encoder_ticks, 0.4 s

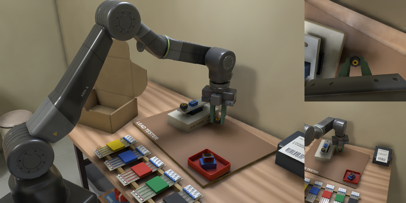R joints 27 51 58 0 71 -32, 589 -345 45, 0 0 -100, 9 -100 0, 25. Torso joints 343. Camera -302 -662 573, 75 50 -43, 54 -84 -5
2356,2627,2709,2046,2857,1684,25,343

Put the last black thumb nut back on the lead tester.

2333,2599,2675,2048,2919,1261,19,343
